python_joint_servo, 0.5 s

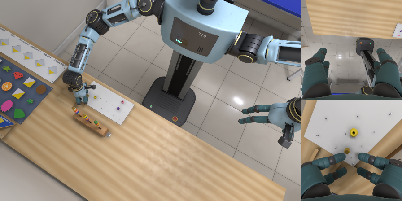R joints 36 57 -49 75 66 -76 -25, 479 -425 21, 0 0 -100, 81 58 0, 23, tips 19 -19 109, 19 20 110, -19 19 109, -19 -18 109. L joints 164 53 -137 89 128 -110 116, 404 341 518, 0 0 -100, 0 -100 0, 112, tips 19 66 131, 19 -66 131, -19 -66 131, -19 66 131. Torso joints 770. Base. Camera 716 68 1078, -36 -12 -93, -47 88 6
right.servo_j([0.629, 0.992, -0.857, 1.306, 1.154, -1.325, -0.433])
right.gripper.move(0.023)
right.move_thumb(0.019, -0.019, 0.109)
right.move_index(0.019, 0.020, 0.110)
right.move_middle(-0.019, 0.019, 0.109)
right.move_ring(-0.019, -0.018, 0.109)
left.servo_j([2.869, 0.917, -2.385, 1.556, 2.236, -1.915, 2.018])
left.gripper.move(0.112)
left.move_thumb(0.019, 0.066, 0.131)
left.move_index(0.019, -0.066, 0.131)
left.move_middle(-0.019, -0.066, 0.131)
left.move_ring(-0.019, 0.066, 0.131)
torso.move(0.770)
base.move(0.000, 0.000, 0.000)

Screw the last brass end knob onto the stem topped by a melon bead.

right.servo_j([0.635, 1.009, -0.889, 1.320, 1.170, -1.309, -0.879])
right.move_thumb(0.019, -0.020, 0.109)
right.move_index(0.019, 0.020, 0.109)
right.move_ring(-0.019, -0.018, 0.108)
